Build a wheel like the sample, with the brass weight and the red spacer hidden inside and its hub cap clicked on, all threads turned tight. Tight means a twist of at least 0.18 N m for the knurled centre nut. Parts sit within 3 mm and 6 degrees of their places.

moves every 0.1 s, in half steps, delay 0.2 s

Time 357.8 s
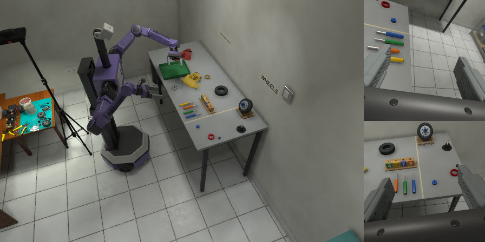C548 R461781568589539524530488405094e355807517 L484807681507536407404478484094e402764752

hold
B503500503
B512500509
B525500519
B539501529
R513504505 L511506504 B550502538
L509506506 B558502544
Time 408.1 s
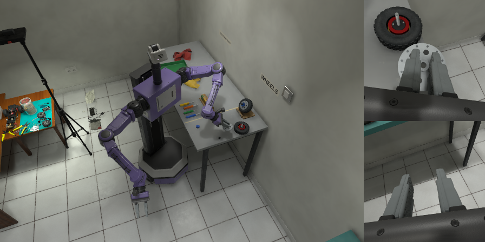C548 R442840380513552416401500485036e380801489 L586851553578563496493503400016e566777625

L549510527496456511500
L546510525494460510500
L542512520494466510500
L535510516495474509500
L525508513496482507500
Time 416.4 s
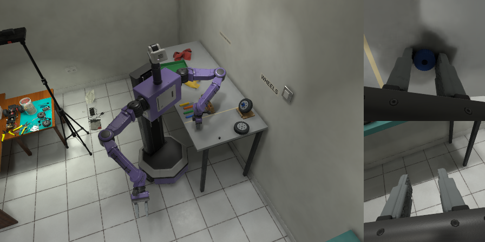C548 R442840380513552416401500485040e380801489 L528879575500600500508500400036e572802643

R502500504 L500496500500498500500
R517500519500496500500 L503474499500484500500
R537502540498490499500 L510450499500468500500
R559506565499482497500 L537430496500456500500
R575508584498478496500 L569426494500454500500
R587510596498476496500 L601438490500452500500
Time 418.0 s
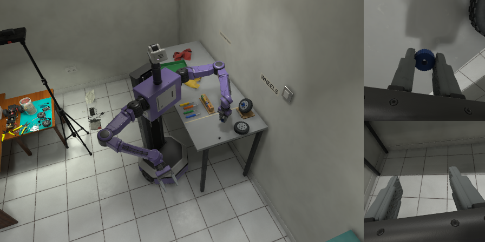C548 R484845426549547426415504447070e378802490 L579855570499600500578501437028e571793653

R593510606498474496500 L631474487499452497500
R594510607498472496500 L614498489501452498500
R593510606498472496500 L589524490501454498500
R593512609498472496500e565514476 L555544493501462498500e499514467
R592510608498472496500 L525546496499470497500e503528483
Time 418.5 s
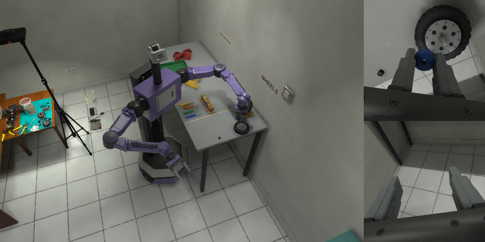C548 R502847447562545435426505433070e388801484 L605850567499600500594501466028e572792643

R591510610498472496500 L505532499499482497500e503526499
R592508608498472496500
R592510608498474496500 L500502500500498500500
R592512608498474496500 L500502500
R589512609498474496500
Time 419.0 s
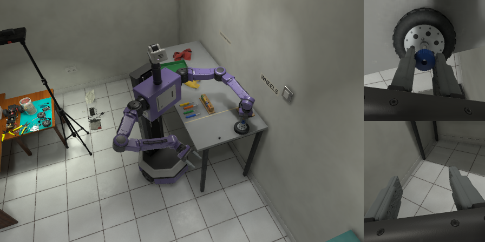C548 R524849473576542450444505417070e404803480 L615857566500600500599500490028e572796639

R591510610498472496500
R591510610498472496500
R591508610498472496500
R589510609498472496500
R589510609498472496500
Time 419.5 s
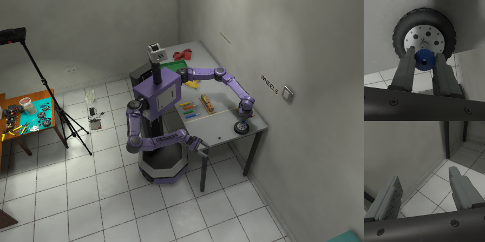C548 R545852497586539466461504408070e426806479 L615857566500600500599500490028e572797638

R589510609498472496500
R589508609498474496500
R589510609498474496500
R588510610498474496500
R587510608498472496500
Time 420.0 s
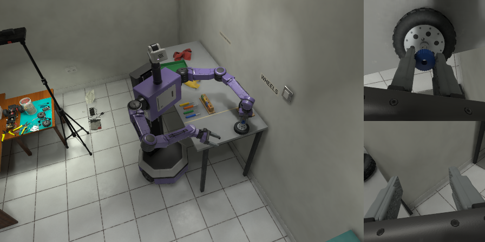C548 R565854521592536484481503402070e447810486 L615857566500600500599500490028e572797638

R587510608498472496500
R587510608498472496500
R585508607498474496500
R579508598498476496500
R568506585498478496500
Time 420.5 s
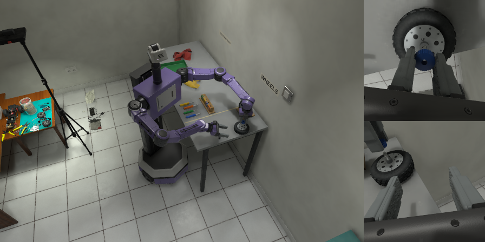C548 R584857545594533502502501400070e466814499 L615857566500600500599500490028e572797638

R552506566499482497500
R536504545499488497500
R521502524
hold
hold
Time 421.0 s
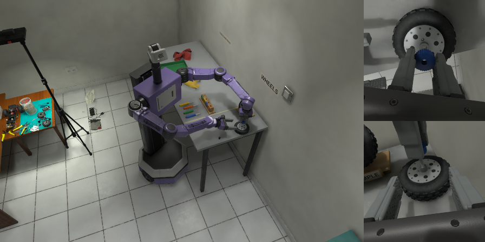C548 R598859563594531516517500401070e477818514 L615857566500600500599500490028e572797638

hold
hold
hold
R512504500 L500500500500468500500
R522510502 L500500500500438500500
R536518505 L500500500500412500500
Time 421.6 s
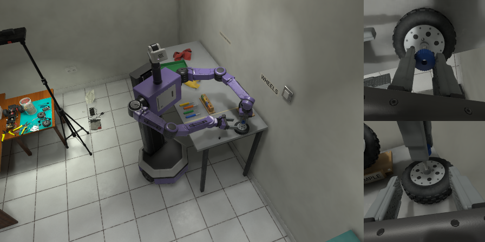C548 R600859564594531517518500402070e478818515 L615857566500600500600500490028e572797638

R541522506 L500500500500408500500
R539524505 L500498500500408500500
R528524503 L500500500500412500500
R516520500 L498506499500438500500
R507518500 L497516501
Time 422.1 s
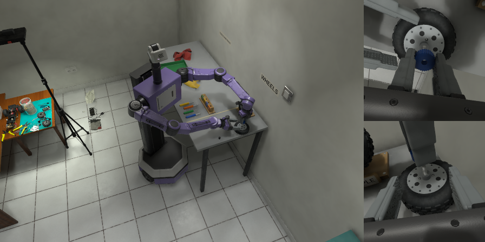C548 R607863565594531517518500402070e481821524 L615857566500600500586500551028e572798638

R501520498502500501500 L497516501
R500524500 L500512500
R499526502 L500506500
R500532500
hold
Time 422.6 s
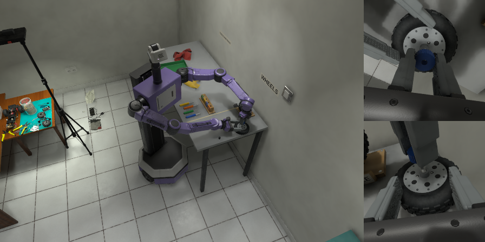C548 R609866565594531517518500402070e482824529 L615860566500600500574500568028e572799639

R502532497500500504500
R503532490
hold
hold
hold
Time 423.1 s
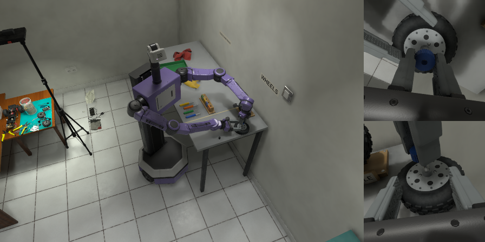C548 R608867566594528518519500402070e481828530 L614860567500600500574500568028e572800639

hold
L507506497
L510508494
L512510495
L512510495
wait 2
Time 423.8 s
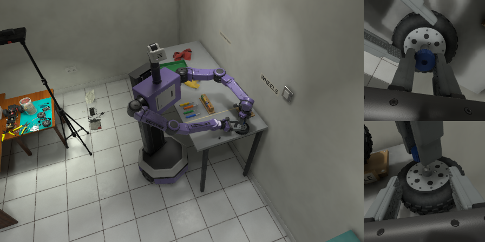C548 R608867566594528518519500402070e481828530 L614860566500600500574500568028e572800638

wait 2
L508508498499498502500
L508510498
L508512498
L507514497
L507516497
L505518496
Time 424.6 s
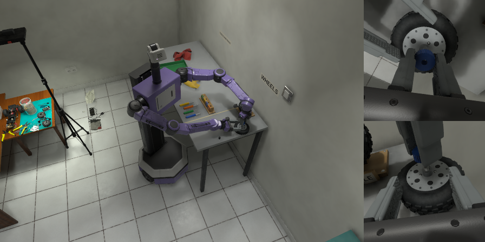C548 R608867566594528518519500402070e481828530 L615861566500600499573500568028e572800638

L507520497
L507520497
L505518499
L505518499
L505518499
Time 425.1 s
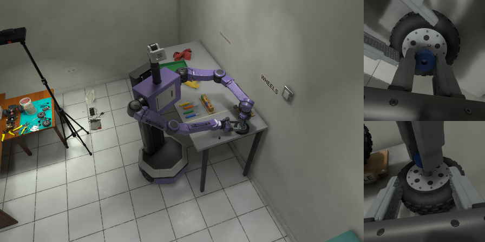C548 R608867566594528518519500402070e481828530 L615863566500600499573500568028e572801637

L507516497
hold
hold
L507508497500548500500
L507508497500594500500
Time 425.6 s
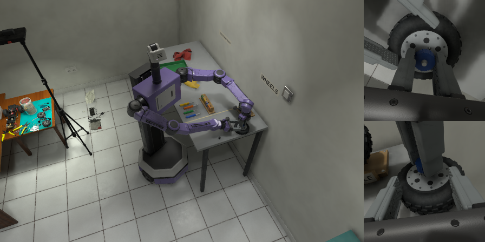C548 R608867566594528518519500402070e481828530 L615865566500600500573500568028e572802637

L507508497500630500500
L508508498500636500500
L508508498500638500500
L508508498500638500500
L508508498500638500500
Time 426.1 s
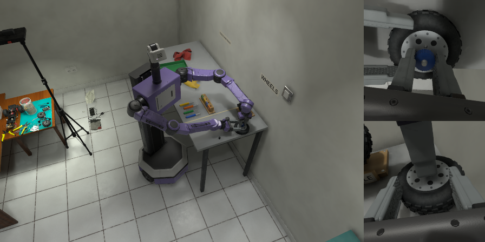C548 R608867566594528518519500402070e481828530 L615865566500600499599500511028e572801637

L508508498500638500500
L508508498500638500500
L508508498500638500500
L508508498498638499500
L508508498498640499500
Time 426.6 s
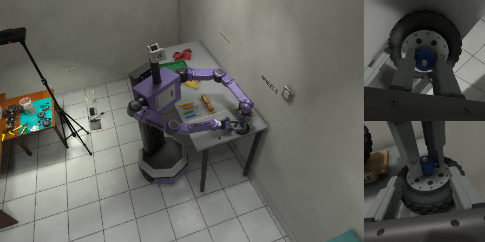C548 R608867566594528518519500402070e481828530 L615865566500600500567500426028e572798636

L508508498498640499500e502500501
L508508498500638500500
L508508498500638500500
L508508498499638502500
L508508498499638502500
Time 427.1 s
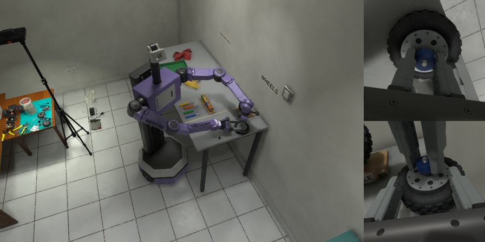C548 R608867566594528518519500402070e481828530 L615866566500600500460500409028e572797636

L507508497499638502500
L507508497497638501500
L507508497499640502500
L507508497500640500500
L507508497500638500500
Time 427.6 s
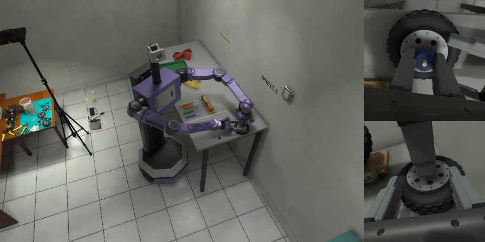C548 R608867566594528518519500402070e481828530 L615866566500600500401500489028e572796636

L507508497500638500500
L507508497500638500500
L507508497500638500500
L507508497499632502500
L507508497499592502500
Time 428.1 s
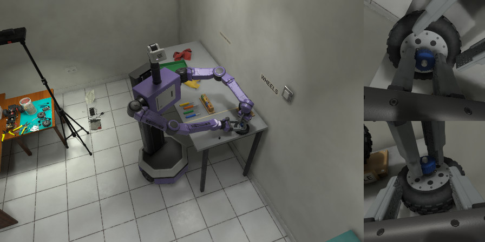C548 R608867566594528518519500402070e481828530 L615866566500600500433500574028e572794635

L505508499499548502500
hold
hold
hold
L505508499500500500510
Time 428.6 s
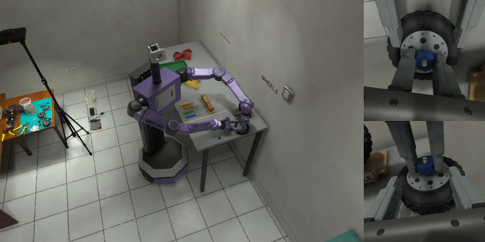C548 R608867566594528518519500402070e481828530 L615866566500600500499500600028e572793635

hold
hold
hold
L507506497499492502500
L507506497499456502500
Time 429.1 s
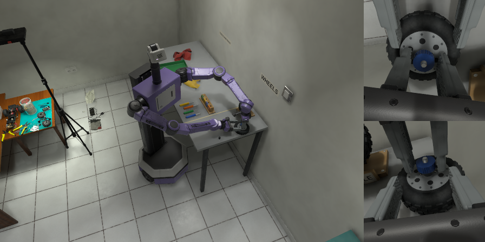C548 R608867566594528518519500402070e481828530 L615866566500600500499500600038e572793635

L507506497499414502500
L508506498502382501500e500508500
L507506497502372501500
L507506497502370501500
L507506497499370502500
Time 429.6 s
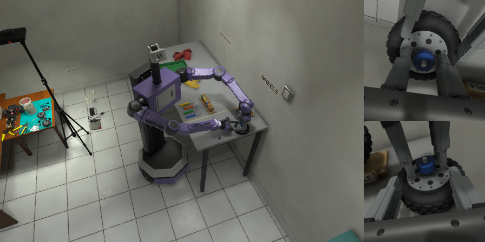C548 R608867566594528518519500402070e481828530 L615866566500600500450500587038e572794635

L505506499499370502500
L507506500499372502500
L505508499502372501500
L507508497502370501500
L507508497502370501500
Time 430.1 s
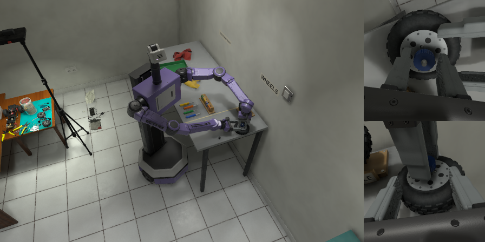C548 R608867566594528518519500402070e481828529 L615866566500600499400500507038e572795636

L507506497500370500500e501512505
L505506499500370500500
L505506499500370500500
L507506500501370503500
L508506498501372503500
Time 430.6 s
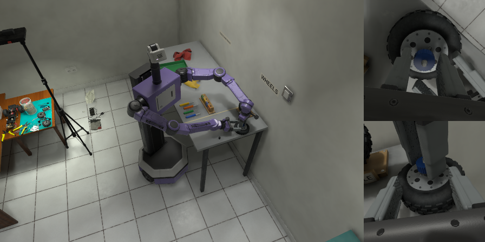C548 R608867566594528518519500402070e481828530 L615866566500600500439500421038e572797636

L508506498501370503500
L507508497500370500500
L507506497500370500500
L505506499502372501500
L505506499501372503500
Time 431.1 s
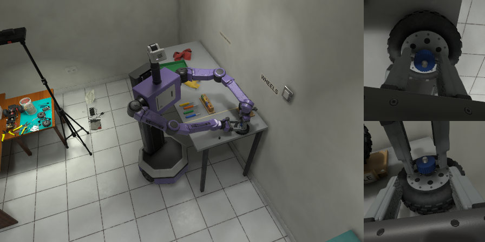C548 R608867566594528518519500402070e481828530 L615866566500600500522500403038e572798636

L507506497501370503500
L507508497500370500500
L507506497502370501500
L505506499502370501500
L505506499501378503500
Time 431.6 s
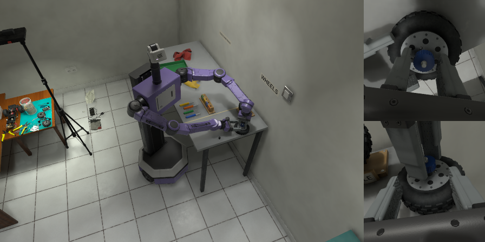C548 R608867566594528518519500402070e481828530 L615866566500600499593500464038e572800637

L505506499499414502500
hold
L505508499500488500500
hold
hold
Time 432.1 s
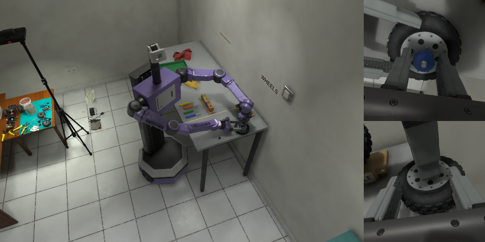C548 R608867566594528518519500402070e481828530 L615866566500600499592500540038e572801637

L507506497501500503461
hold
hold
L507506497500500500500
L507506497500508500500
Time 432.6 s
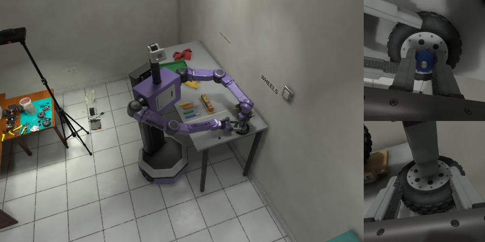C548 R608867566594528518519500402070e481828530 L615866566500600500592500540027e572801637

L507506497500546500500e502504501
L508506495500592500500
L508506495500624500500
L508506495500636500500
L506506494500638500500
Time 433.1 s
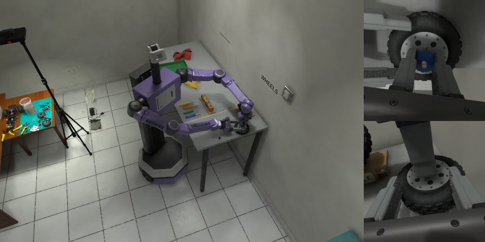C548 R608867566594528518519500402070e481828530 L615866566500600500598500518027e572801637

L506506494500640500500
L506506494499638502500
L506506494499638502500
L505506496499638502500
L505506496497640501500
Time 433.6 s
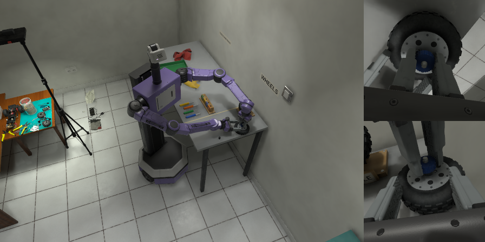C548 R608867566594528518519500402070e481828529 L615866566500600500557500418027e572799636

L505506496499640502500
L505506496499638502500
L504506498499638502500
L504506498499638502500
L504506498499638502500
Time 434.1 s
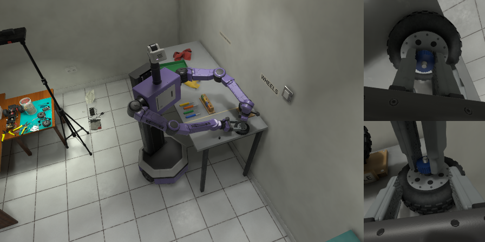C548 R608867566594528518519500402070e481828529 L615866566500600500467500406027e572797635

L505506499499638502500
L505506499499638502500
L505506499499640502500
L505506499499638502500
L505506499499638502500
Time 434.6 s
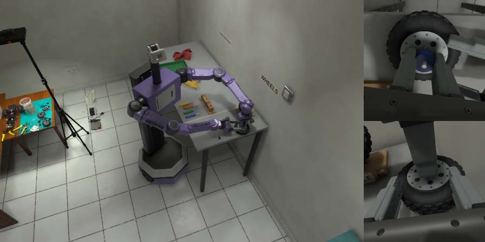C548 R608867566594528518519499402070e481828530 L615866566500600500402500481027e572795635

L507506500499638502500e501502503
L507506500499638502500
L508506498499638502500
L508506498500638500500
L508506498500640500500
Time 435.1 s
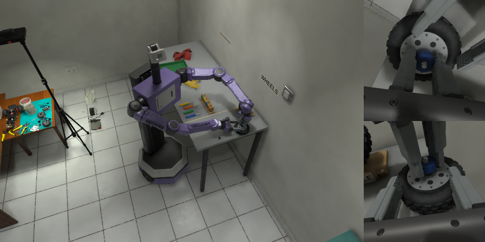C548 R608867566594528518519500402070e481828530 L615866566500600500443500582027e572795635

L508506498500632500500
L508506498500592500500
L508506498500546500500
L508506498500514500500
hold
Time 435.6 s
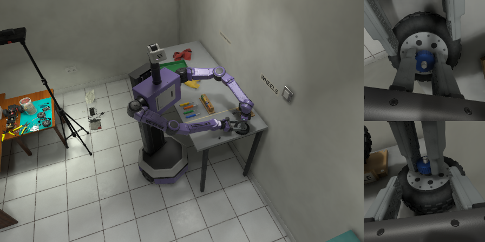C548 R608867566594528518519499402070e481828530 L615866566500600500529500596027e572794635

hold
L508506498500500500512
hold
hold
hold
